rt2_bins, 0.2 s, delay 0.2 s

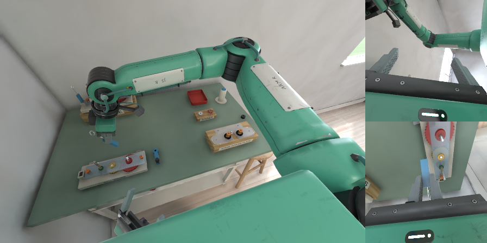R 470 142 151, 1 31 -95, -100 0 -1, 15. L 239 55 97, 48 -52 70, -80 -59 11, 110. Base. Head -17 48. Camera 128 -23 546, 64 -19 -74, -29 -96 0

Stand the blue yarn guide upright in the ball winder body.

0 115 161 134 159 128 128 254 128 128 128 128 128 128 0 128 128 128 128 128
